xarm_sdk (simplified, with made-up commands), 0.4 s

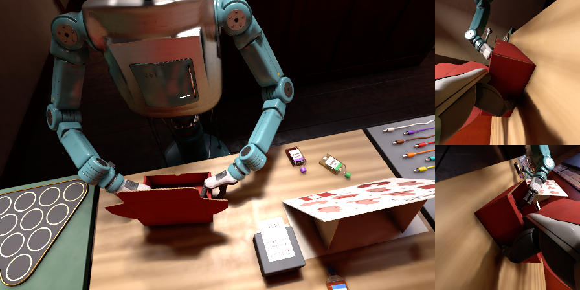R 472 -124 18, 35 1 -94, 6 100 3, 4, tips 13 41 120, 21 59 122, 4 60 123. L 481 112 20, 53 -24 -82, 4 97 -25, 5, tips 17 -39 123, 21 -58 123, 4 -60 126. Base. Camera 785 153 808, -57 0 -82, 8 100 -6
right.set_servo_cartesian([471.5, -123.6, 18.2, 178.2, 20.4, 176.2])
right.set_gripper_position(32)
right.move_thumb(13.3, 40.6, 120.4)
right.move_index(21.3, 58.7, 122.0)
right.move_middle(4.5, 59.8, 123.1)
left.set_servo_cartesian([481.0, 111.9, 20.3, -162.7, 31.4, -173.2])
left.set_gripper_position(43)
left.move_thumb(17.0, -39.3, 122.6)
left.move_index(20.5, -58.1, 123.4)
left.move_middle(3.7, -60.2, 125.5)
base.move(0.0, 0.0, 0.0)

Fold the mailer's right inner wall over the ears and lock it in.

right.set_servo_cartesian([470.4, -121.6, 18.1, 167.2, 19.5, 172.8])
right.set_gripper_position(0)
right.move_thumb(18.0, 67.7, 105.9)
right.move_index(20.2, 46.0, 117.5)
right.move_middle(4.5, 50.8, 120.1)
left.set_servo_cartesian([480.0, 110.7, 11.9, -162.7, 34.7, -173.6])
left.set_gripper_position(0)
left.move_thumb(17.6, -58.7, 114.3)
left.move_index(20.2, -48.5, 119.6)
left.move_middle(4.3, -51.3, 121.3)
base.move(0.0, 0.1, 0.0)
